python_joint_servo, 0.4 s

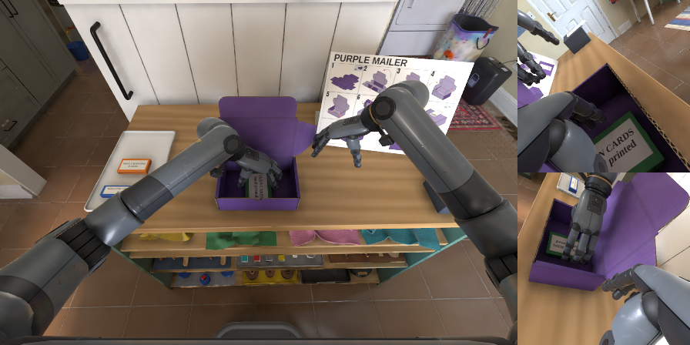R joints 25 46 -18 106 69 -82 -25, 559 -217 968, -8 -8 -99, 49 87 -11, 96, tips 17 -13 122, 29 106 123, 6 107 124, -18 107 121. L joints 35 28 -42 95 67 -70 -40, 530 2 877, 0 0 -100, -3 100 0, 92, tips 16 8 123, 28 -100 125, 6 -102 125, -18 -102 121. Torso joints 718. Base. Head 0 53. Camera 125 0 1465, 61 0 -80, 0 -100 0
right.servo_j([0.436, 0.803, -0.322, 1.849, 1.212, -1.433, -0.436])
right.gripper.move(0.096)
right.move_thumb(0.017, -0.013, 0.122)
right.move_index(0.029, 0.106, 0.123)
right.move_middle(0.006, 0.107, 0.124)
right.move_ring(-0.018, 0.107, 0.121)
left.servo_j([0.604, 0.487, -0.741, 1.651, 1.172, -1.227, -0.702])
left.gripper.move(0.092)
left.move_thumb(0.016, 0.008, 0.123)
left.move_index(0.028, -0.100, 0.125)
left.move_middle(0.006, -0.102, 0.125)
left.move_ring(-0.018, -0.102, 0.121)
torso.move(0.718)
base.move(0.000, 0.000, 0.000)
head.move(0.000, 0.919)

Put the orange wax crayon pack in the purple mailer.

right.servo_j([0.436, 0.803, -0.323, 1.850, 1.211, -1.433, -0.434])
right.move_index(0.029, 0.106, 0.124)
left.servo_j([0.583, 0.614, -0.618, 1.853, 1.226, -1.335, -0.565])
left.gripper.move(0.093)
left.move_thumb(0.016, 0.009, 0.123)
left.move_index(0.028, -0.101, 0.125)
left.move_ring(-0.018, -0.103, 0.121)
